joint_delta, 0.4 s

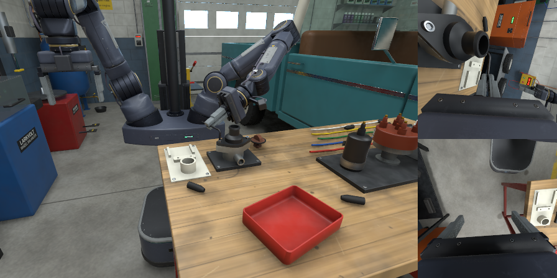R joints -18 14 -13 88 -17 80 0, 445 -242 1037, 0 0 -100, -16 99 0, 110. L joints 70 35 70 124 -159 -21 -6, 439 123 946, 42 -78 -47, 23 -41 88, 4. Torso joints 447. Base. Camera 1081 46 1187, -91 10 -41, 11 99 0

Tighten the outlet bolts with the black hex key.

R500501500499500500499500 L489476502535613581447496 B500500500
